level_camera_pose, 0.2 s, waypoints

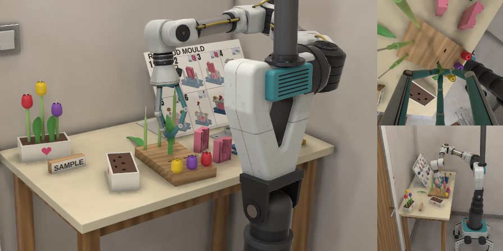R -31 672 1691, 11 98 -17, 53 -20 -82, 1, tips 0 -7 198, 3 4 197, -7 4 197. Camera 785, 1 36 93, 100 -4 0
R492668673511598483553480418001t500500500i500500500m500500500

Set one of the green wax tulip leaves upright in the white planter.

R487667670515598486567480428002t500516494i498490498m505487496
